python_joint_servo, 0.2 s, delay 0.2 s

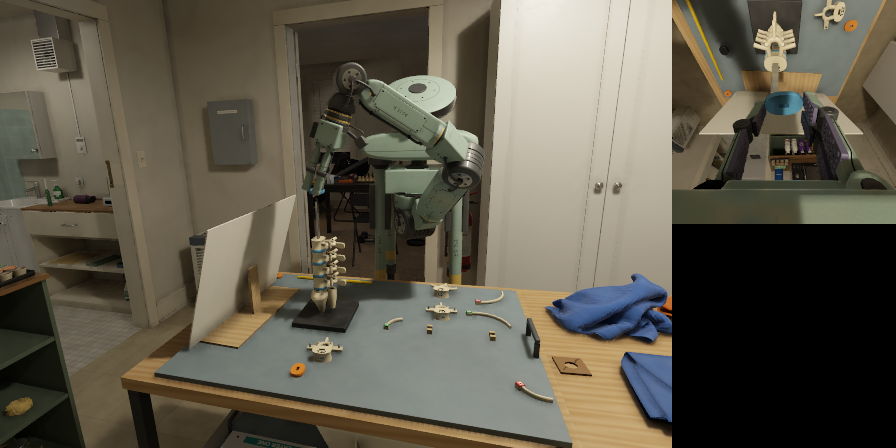R joints -35 123 58 79 50 103 -156, 647 -195 1228, 4 -35 -94, 100 1 4, 46. Torso joints 617. Base. Camera 1513 111 1355, -93 -28 -24, -28 96 -4
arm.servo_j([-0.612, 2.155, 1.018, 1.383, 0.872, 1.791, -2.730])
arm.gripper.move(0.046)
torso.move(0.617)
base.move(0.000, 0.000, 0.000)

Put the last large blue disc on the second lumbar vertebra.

arm.servo_j([-0.572, 2.160, 0.999, 1.419, 0.921, 1.832, -2.785])
arm.gripper.move(0.038)
